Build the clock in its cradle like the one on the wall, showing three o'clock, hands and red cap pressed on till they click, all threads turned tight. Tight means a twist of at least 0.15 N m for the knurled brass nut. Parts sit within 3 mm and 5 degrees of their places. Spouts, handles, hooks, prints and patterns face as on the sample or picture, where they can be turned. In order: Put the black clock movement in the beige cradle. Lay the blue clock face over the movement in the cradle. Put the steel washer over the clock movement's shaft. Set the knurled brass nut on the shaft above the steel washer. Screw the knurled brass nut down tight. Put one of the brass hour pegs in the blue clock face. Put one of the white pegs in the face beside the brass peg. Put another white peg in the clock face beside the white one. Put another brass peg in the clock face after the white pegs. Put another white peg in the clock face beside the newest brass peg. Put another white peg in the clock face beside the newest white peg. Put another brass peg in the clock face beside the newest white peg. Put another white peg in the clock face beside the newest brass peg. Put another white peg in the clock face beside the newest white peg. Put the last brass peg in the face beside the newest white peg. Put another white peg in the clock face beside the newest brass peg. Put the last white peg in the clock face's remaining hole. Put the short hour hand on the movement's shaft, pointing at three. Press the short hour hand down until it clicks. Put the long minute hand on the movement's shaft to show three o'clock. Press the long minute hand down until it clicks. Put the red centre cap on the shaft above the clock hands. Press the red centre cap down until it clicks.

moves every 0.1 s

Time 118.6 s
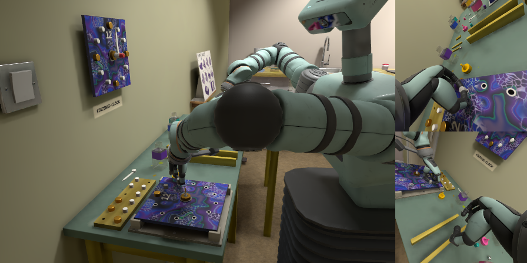C519 R515572476505597475402500480016t513519590i514560591m505536562e586516545 L483598418500600500544500410003t515473590i515452592m506463553e515524334

L501503499
L501503499
hold
hold
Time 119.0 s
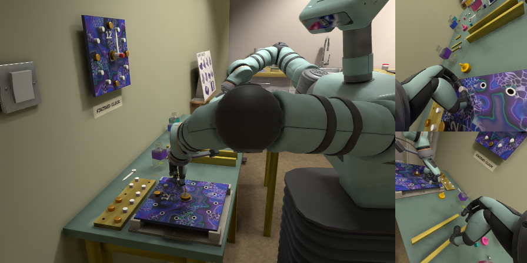C519 R515572476505597475402500480016t513519590i514560591m505536562e586516545 L483599418500600500545500410003t515473590i515452591m506463553e515525334

hold
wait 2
L501500499t500496498i501504498
L501498499t500500499i500501500
L501496499t500501500i500499500
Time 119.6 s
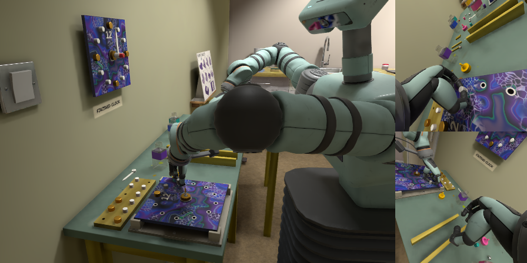C519 R515572476505597475402500480016t513519590i514560591m505536562e586516545 L483599418500600500545500410003t515473590i515452591m506463553e515525334

L501494499t500502500i500498500
L502490499t500503500i500498499
L501487500t500503500i500497500
L498491506t499505501i499492500m500501503
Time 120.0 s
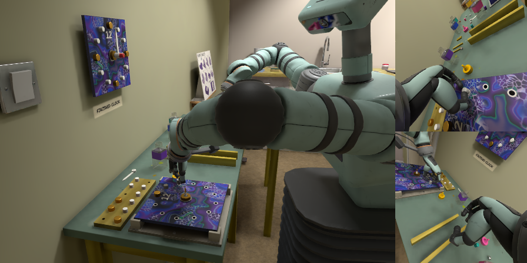C519 R515572476505597475402500480016t513519590i514560591m505536562e586516545 L483596418500600500544500410008t515476590i515449591m506463553e516523334

L496499511t499503500m500501506
L498508508t499502500m500501506
L500514502m500500505
L501513499t500500501m500500504
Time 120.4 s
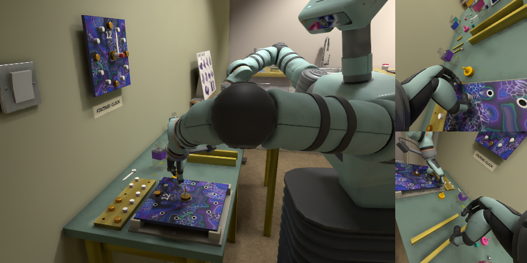C519 R515572476505597475402500480016t513519590i514560591m505536562e586516545 L481598422500600500544500410013t514479589i514442591m506464560e514525337

L501511499e498506504
L500511499
L499509499
L499500500
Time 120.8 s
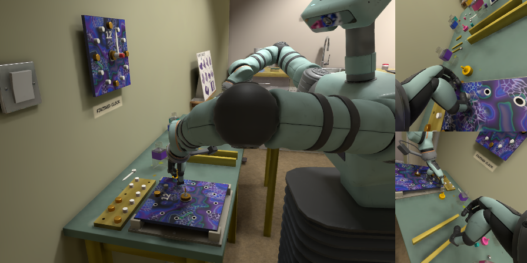C519 R516571475505597475402500480016t513519590i514560591m505536562e586516545 L482599421500600500545500410011t513477587i514442591m506464562e514525338

L499491500t502503505
L496488497501499500500t502504505
L491488494501498500500t501502502
L479491488500495501500t500500499
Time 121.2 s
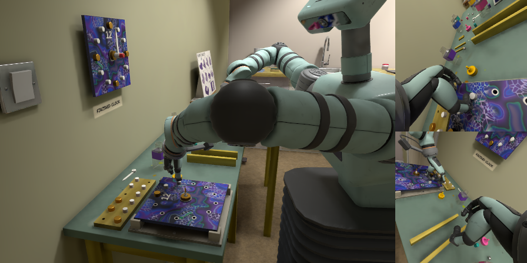C519 R515572476505597475402500480016t513519590i514560591m505536562e586516545 L478595421500600500546500411015t515481592i514442591m506464562e515523337

L466494483500493501500t499499498
L459497481501492500500
L456500480500491500500
L456503480500491500500t500499500
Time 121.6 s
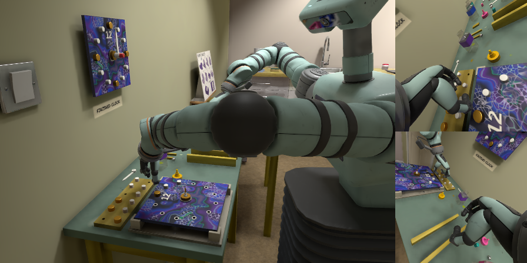C519 R515572476505597475402500480016t513519590i514560591m505536562e586516545 L461594413501600500556500417014t514480590i514442591m506464562e514528336

L458507480500492501500
L462514482500492501500e494521514
L469520485500493501500
L482519491
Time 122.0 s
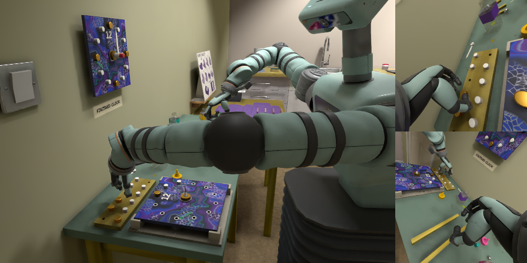C519 R515572476505597475402500480016t513519590i514560591m505536562e586516545 L444601405501600500565499424014t514479591i514442591m506464562e512537341

L494515496
L500508499
L502502500500499501500
L502499500
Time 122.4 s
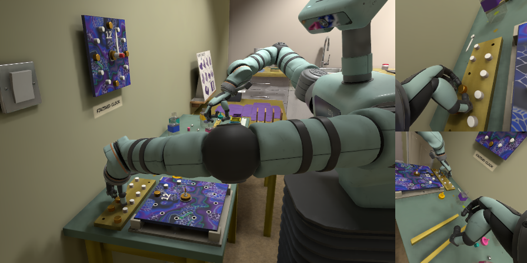C519 R515571476505597475402500480016t513519590i514560591m505536562e586516545 L442605405500600500566500425013t514479591i514442591m506464562e511540342

L501498499
hold
hold
Lt500495500i500505500
hold
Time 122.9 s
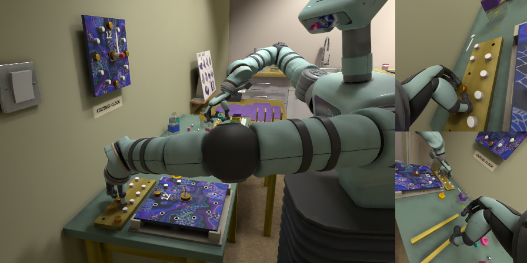C519 R515572476505597475402500480016t513519590i514560591m505536562e586516545 L442605405500600500566500425011t515477591i514444592m506464562e511540342

hold
Li501505500
Lt500502500i500501500
L501497500t500499498i501504498m500500499
